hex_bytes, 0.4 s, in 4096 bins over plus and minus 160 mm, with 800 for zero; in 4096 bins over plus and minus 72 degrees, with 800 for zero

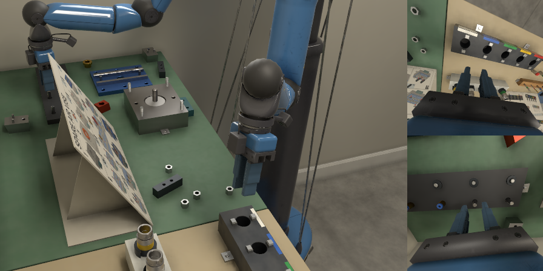R -446 784 1358, 0 100 0, 47 0 -88, 32. L 109 669 777, -9 96 -25, 48 -18 -86, 24. Base. Camera 1711, 2 58 82, 100 -4 0

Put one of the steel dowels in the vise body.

8097F5925800800800A99800800800800800800BE9800800800
